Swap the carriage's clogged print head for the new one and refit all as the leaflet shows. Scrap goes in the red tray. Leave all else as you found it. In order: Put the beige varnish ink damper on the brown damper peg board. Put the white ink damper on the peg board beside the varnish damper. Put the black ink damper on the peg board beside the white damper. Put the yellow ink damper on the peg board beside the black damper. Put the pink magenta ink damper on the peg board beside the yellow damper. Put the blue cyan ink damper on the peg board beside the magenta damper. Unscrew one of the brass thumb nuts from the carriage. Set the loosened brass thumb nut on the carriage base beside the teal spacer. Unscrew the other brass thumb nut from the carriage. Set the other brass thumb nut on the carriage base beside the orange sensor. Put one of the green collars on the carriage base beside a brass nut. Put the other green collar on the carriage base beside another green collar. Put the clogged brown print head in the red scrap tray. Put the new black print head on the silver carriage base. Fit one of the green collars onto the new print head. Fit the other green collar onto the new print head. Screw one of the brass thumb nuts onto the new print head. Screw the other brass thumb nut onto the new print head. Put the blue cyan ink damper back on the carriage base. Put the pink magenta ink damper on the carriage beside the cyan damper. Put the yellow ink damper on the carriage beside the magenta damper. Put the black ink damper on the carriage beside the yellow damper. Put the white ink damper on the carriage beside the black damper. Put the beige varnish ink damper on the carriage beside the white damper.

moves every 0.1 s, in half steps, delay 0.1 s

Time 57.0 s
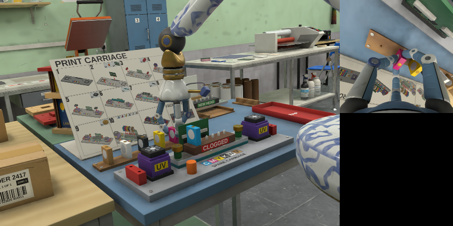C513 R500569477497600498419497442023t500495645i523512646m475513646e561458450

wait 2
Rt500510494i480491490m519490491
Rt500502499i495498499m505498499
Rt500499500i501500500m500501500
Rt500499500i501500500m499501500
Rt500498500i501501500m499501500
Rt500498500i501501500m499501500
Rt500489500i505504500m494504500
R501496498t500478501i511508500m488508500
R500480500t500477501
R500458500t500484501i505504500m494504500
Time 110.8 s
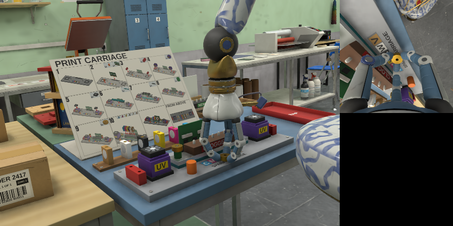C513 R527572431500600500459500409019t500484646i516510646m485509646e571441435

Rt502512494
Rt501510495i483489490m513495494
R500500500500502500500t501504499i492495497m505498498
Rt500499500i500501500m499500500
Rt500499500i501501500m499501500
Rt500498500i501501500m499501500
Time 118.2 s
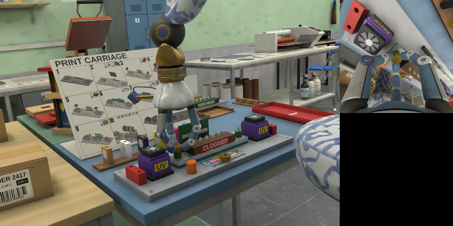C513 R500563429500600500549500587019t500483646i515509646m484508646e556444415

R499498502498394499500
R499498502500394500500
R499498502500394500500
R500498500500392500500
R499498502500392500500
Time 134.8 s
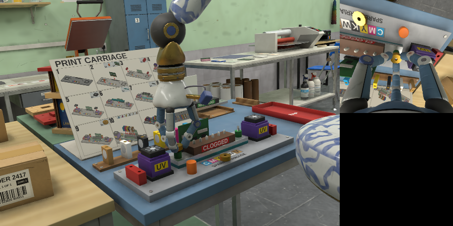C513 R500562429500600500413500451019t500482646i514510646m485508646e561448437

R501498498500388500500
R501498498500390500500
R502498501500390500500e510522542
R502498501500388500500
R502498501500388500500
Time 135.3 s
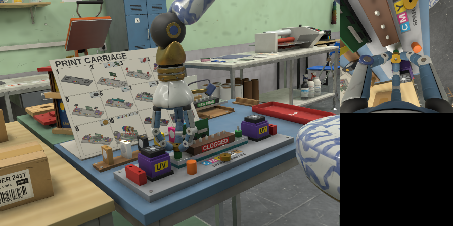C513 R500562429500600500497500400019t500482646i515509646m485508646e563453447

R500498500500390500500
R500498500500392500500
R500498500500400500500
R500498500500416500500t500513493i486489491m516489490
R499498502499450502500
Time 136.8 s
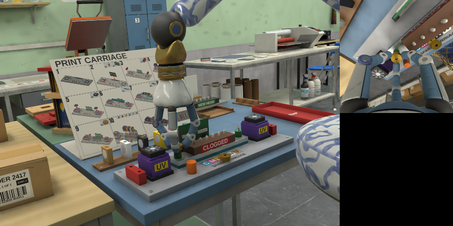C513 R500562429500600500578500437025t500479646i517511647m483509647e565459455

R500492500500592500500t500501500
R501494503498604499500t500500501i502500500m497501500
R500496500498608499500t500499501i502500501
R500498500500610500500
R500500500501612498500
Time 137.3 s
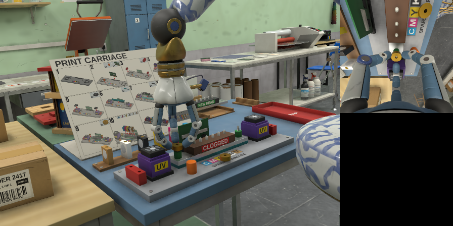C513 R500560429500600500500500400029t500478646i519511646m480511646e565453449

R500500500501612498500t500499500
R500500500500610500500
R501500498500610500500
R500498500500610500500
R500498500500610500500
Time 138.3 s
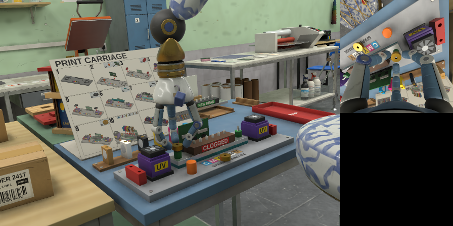C513 R500560429500600500417500555030t500477646i520512647m480511646e560444428

R502500501500610500500
R500498500500610500500
R500498500500610500500
R500500500500610500500
R500500500500610500500
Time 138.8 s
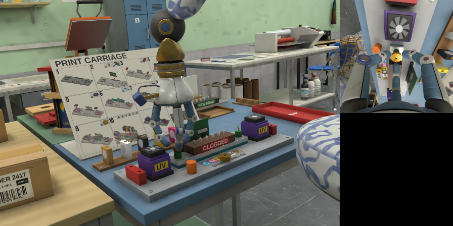C513 R500560429500600500504500600030t500477646i520512647m480511646e558443420

R500500500500610500500
R502500501500610500500
R502500501500610500500
R500500500501610498500e494502476
R500506500501600498500
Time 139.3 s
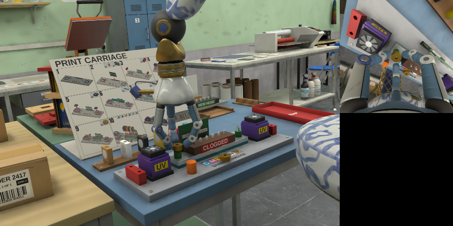C513 R500560429500600499582501557030t500477646i520512647m480511646e557443413

R500512500502584501500
R500508500502550501500
hold
hold
hold
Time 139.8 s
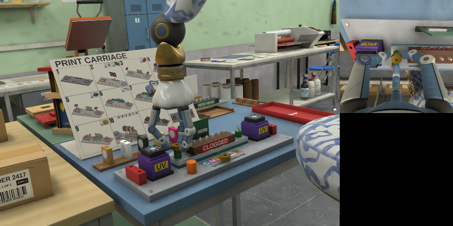C513 R500562429500600500599500511030t500477646i520512647m480511646e555444409

R501500498500496500500t500502500i497498500m502500500
R500500500500494500500t500504500i495497500m504499500
R500500500500494500500
R500500500500490500500t500504500i495497499m503498500
R500500500500464500500t500504500i500500499m499500500
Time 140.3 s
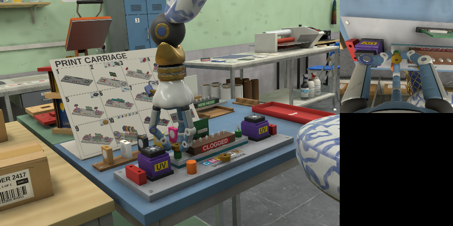C513 R500562429500600500599500516023t500481646i516510647m483510646e555444410

R500500500500432500500t500501499i496497498m502499499
R500500500500408500500t500506497i489493495m510495496
R503500499498396499500t500511494i483489491m516491492
R503498499498390499500t500513494i483489490m517491491
R501498498500390500500t500513494
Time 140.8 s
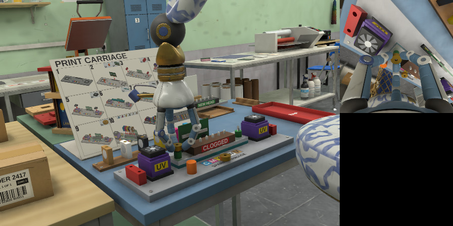C513 R500562429500600500555500584020t500482646i515508646m484509646e557443416

R501498498500390500500i483490490
R503498499500390500500
R502498501498390499500
R502498501498390499500e509504540
R502498501500388500500
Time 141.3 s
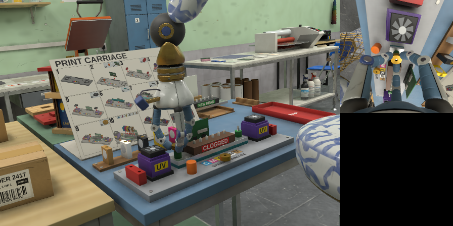C513 R500562429500600500457500590019t500483646i515508646m484509646e558444424

R502498501500388500500
R502498501500390500500
R500498500498390499500
R500498500500390500500
R500498500500390500500
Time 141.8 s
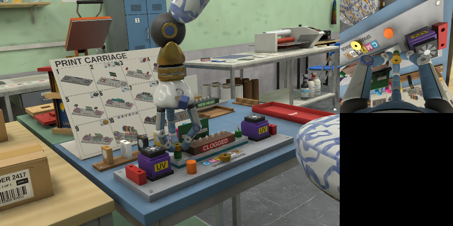C513 R500562429500600500402500520019t500483646i515508646m484509646e560445431

R500498500500390500500
R500498500500390500500e510516540
R500498500500390500500
R500498500500388500500
R500496500500390500500
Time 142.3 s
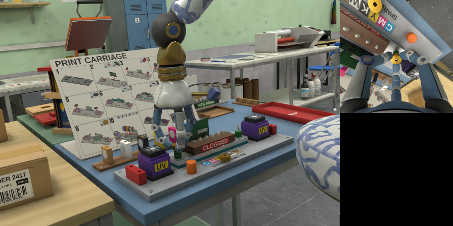C513 R500562429500600500432500427019t500482646i515508646m484509646e562449441

R498498499500388500500
R498498499500388500500
R498496499499388502500
R499498497499390502500
R499498497500392500500e507530539
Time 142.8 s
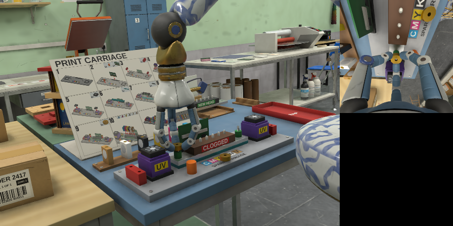C513 R500562429500600500538500407019t500482646i515508646m484509646e565456451

R499496497500402500500
R499496497500416500500
R499498497500450500500
R499498497500482500500
hold
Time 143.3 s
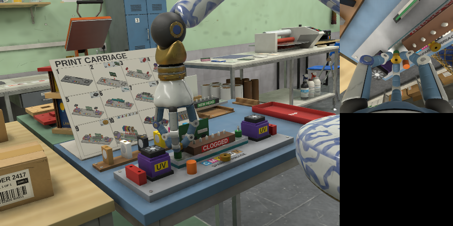C513 R500562429500600501583500445019t500483646i515508646m484509646e565461457

hold
R500500500500500500500i483491491m517492491
hold
hold
hold
R501498498500504500500t500511494i485492492m514492492
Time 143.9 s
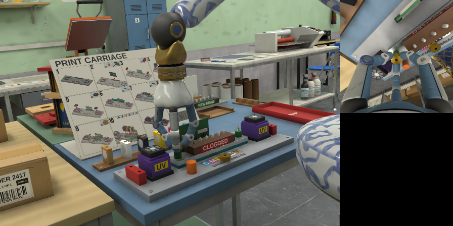C513 R500562429500600501584500445019t500483646i515508646m484509646e565461457

R500496496498506499500t500505498i494497497m506497497
R500496496498506499500t500499500i500501500m499500500
R501496496499512502500t500499500i500501500m499501500
R501494498500538500500t500499500i500501500m498501500
R501492498500568500500t500499499i500501499m498501500
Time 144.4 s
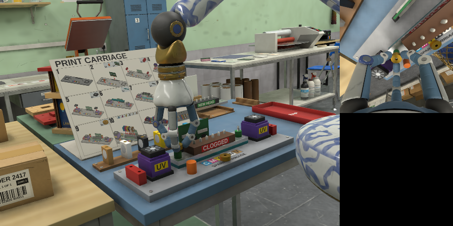C513 R500562429500600500578500438024t500480647i518509647m484510646e565460457

R498492499500592500500t500498499i501501499
R500494500500604500500
R500496500498610499500t500499500i502501500
R502498501498610499500i502501500m499500500e496480471
R502500501501610498500t500499501
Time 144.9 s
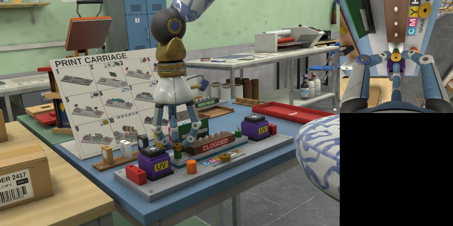C513 R500560429500600500500500400028t500478646i519511646m482511646e565453449

R500500500501612498500
R500500500500612500500m499501500
R500500500500610500500
R500498500500608500500
R500498500500610500500
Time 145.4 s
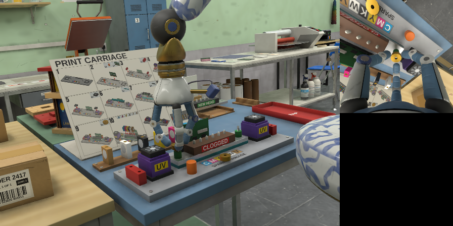C513 R500560429500600500415500448030t500477647i520511646m480512646e563448439

R500500500500612500500
R500500500500612500500
R500500500500610500500e495492474
R502500501500610500500
R502500501500610500500
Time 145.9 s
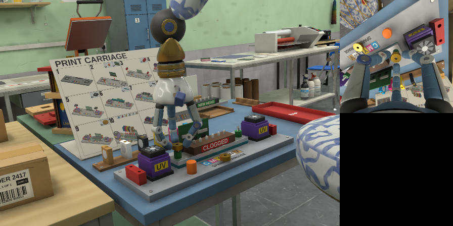C513 R500560429500600500417500555030t500477647i520511646m480512646e561444429

R500500500500610500500
R500500500500610500500
R500498500500610500500
R500498500500610500500
R500500500500612500500
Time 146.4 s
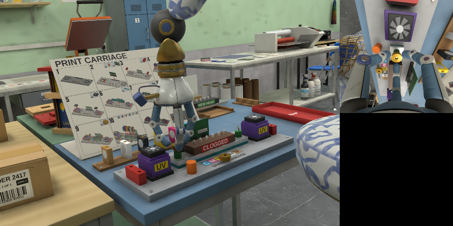C513 R500560429500600500493500600030t500477647i520511646m480512646e559443422

R500500500500612500500
R502500501500610500500
R502500501500610500500
R500500500500608500500e493502478
R500506500501598498500
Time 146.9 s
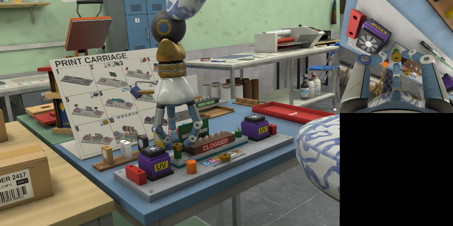C513 R500560429500600500587501549030t500477647i520511646m480512646e557443413

R500510500501582498500
R500508500502550501500
hold
R500500500500502500500
hold
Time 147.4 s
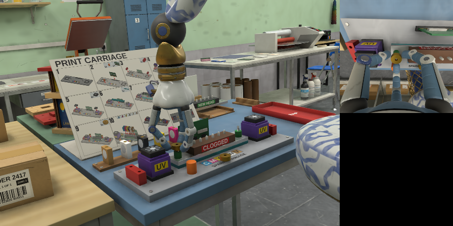C513 R500562429500600500599500511030t500477647i520511646m480512646e555444410

hold
R502498501500496500500t500503500i498499500m501499500
Rt500505500i496498500m503498500
R500500500500494500500t500505500
R500500500500490500500t500505500i496498500m503498500
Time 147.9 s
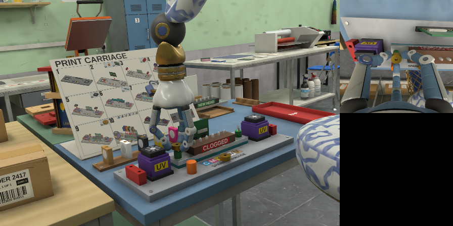C513 R500562429500600500599500514024t500481647i517510647m482510646e555444410

R500500500500464500500t500499500i501500500m503498501
R500500500500434500500i501500500m504498501
R500500500500412500500t500506498i495497498m504498498
R502498501500402500500t500512495i488493494m510495493
R502498501500398500500t500516493i482489490m517492489
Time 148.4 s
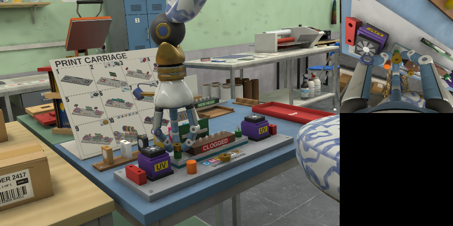C513 R500562429500600500573500568021t500483647i516510646m484508646e557443415

R502498501500396500500i482489490
R501498503498394499500i483489490
R499496502498394499500
R499496502500396500500m517494491
R500496500499394502500e510502536
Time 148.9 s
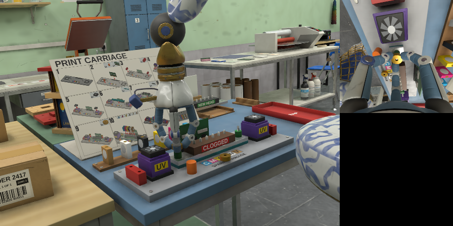C513 R500562429500600500485500599019t500484646i515510646m484507646e558444422

R500496500500396500500
R499496502500396500500
R500496500500396500500
R500496500500394500500
R500496500500396500500
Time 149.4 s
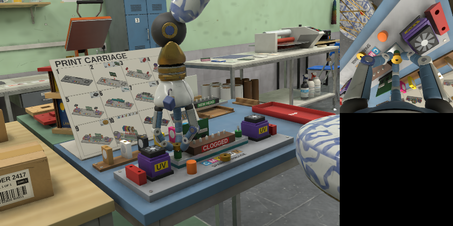C513 R500562429500600500410500543019t500484646i515510646m484507646e560445430

R500496500500396500500i484488490m518495491
R498496499500394500500
R498494499500394500500e509514538
R499494497500396500500
R501496498500396500500
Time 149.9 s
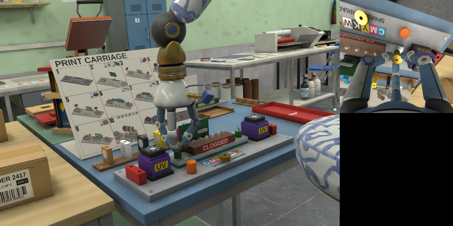C513 R500562429500600500409500458019t500484646i515510646m484507646e562448437

R501496498498396499500
R501494498498396499500
R501494496499396502500t500514493m518496492
R501498498499394502500
R501500498500394500500
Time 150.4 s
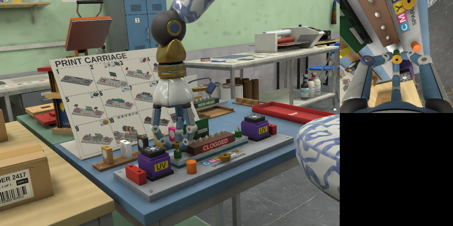C513 R500561429500600500483500401019t500484646i516509646m485508646e564452446

R503500497500394500500e506528536
R503500497500394500500i482489490m516494492
R503500497500398500500
R503500499500408500500
R504500500500420500500
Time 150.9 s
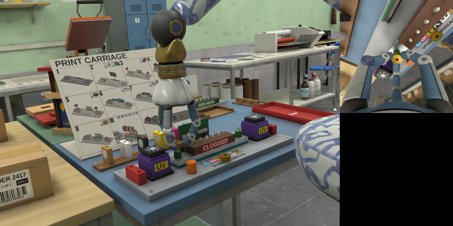C513 R500561429500600500577500436019t500484646i517509646m485509646e566460456

R504500500500452500500
Ri481490489m515494493
hold
hold
R503494499
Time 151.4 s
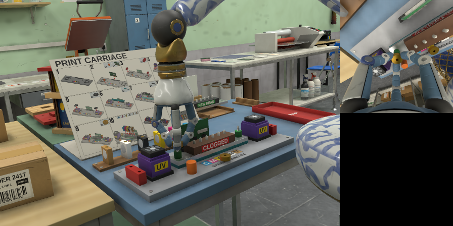C513 R500561429499600500589501454019t500484646i516510646m485508646e566461458

R503486499
R504480500
R507476498500506500500t500509496i486492493m511497495
R519474494500528500500e520478493
R535476492499556497500i486491492
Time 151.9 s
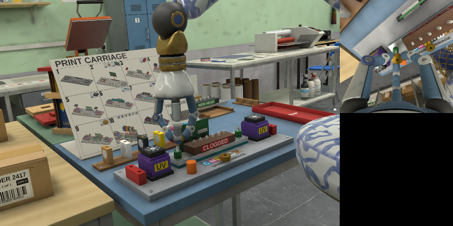C513 R501557429499600500587501450019t500484646i516510646m484509646e568459457

R544484491499576497500t500510495i485491491m512496494
R545494489500588500500t500511494i483490490m514495493
R545504489500592500500t500513494i481489489m515494492
R542514490498590499500t500513494i481488489m516494492
R534526494499592497500
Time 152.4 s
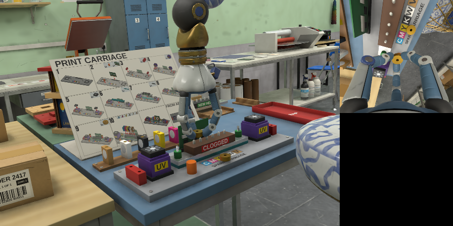C513 R514556426499600500522500402019t500485646i516511646m485509646e576445447

R526536495499590497500
R517546496500580500500
R510552497500562500500
R504542500500536500500
R502530501
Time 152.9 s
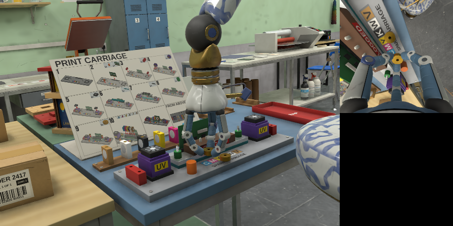C513 R518567425500600500460500408019t500485646i516511646m485509646e570445442

R503516499
R500508500t500508496i486492492m511497495
hold
Ri485491492
hold
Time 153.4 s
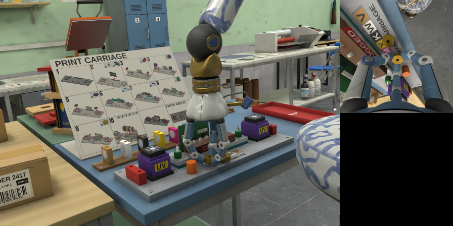C513 R518570425500600500460500409020t500485646i516511646m484510646e568446442

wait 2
R500502500
R501506498
R501510498
R500510500
R499510502
R500506500
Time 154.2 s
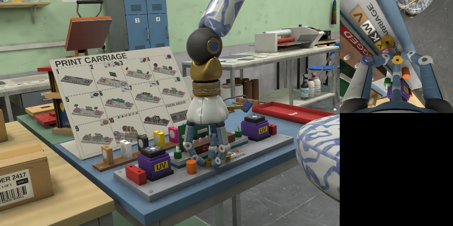C513 R518572425500600500460500409020t500485646i516511646m485509646e567447442

R500500500t500509496i484491492
Rt500510495i483491491m513496494
Rm513496495
hold
hold
R500500500
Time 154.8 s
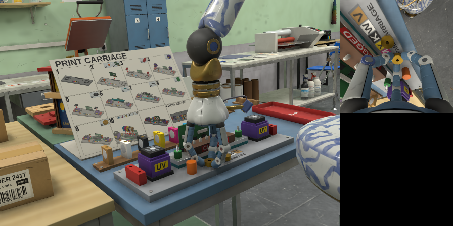C513 R518572425500600500460500409019t500485646i516511646m484509646e567447442

Rt500508497i486492493m510497496
R500500500500502500500t500503499i494497498m504499499
Rt500499500i501500500m499500500
Ri501501500m499501500
Rt500498500i501501500m499501500
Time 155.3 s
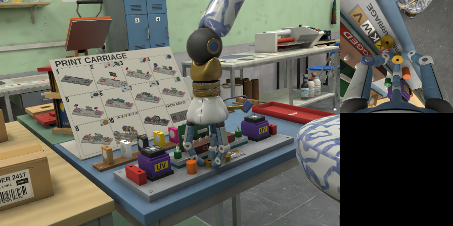C513 R518572425500600500459500409023t500483646i517512646m483510647e567447442

Rt500498500i502501500m498501500
Rt500494500i504502500m496503500
R500486500t500494500i506502500m494504500
R500468500t500495500i507502500
R495446502500504500500t500497500i503500500m498501500
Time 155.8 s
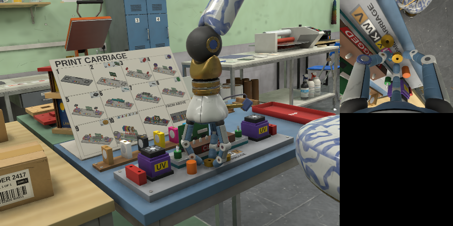C513 R518569425500600500459500409035t500476646i523514646m478513647e569445442

R483430504500512500500t500502500i499498500m502498500
R457438512501520498500t500504500i497498500m504497500
R432460517499524497500i496498500m504497500
R425490518499522497500i496498500m504498500
R437510515500518500500i496498500m502499500
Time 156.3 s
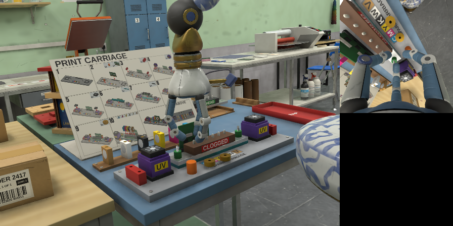C513 R507556428501600500446500416029t500479646i521512646m481511647e571443440

R463518507t500502499i497498499m504498498
R486518503t500501500i499499500m501500500
R497514501t500502499i497498498m504498498
R500508500t500507498i491495496m509495496
Rt500511495i485492492m515491492
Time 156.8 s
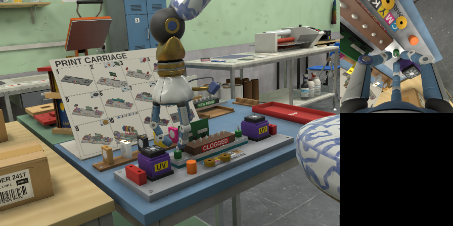C513 R500560429500600500441500419017t500483645i515508644m487508644e563449442

Rt500497501i503502502m496502502
Rt500493503
hold
hold
R499510502500502500500
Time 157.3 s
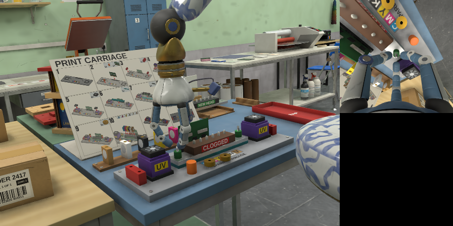C513 R500560429500600500441500419023t500480646i517510646m484509646e563449442

R499522502
R500522500
R501518498
R500510500
R500506500
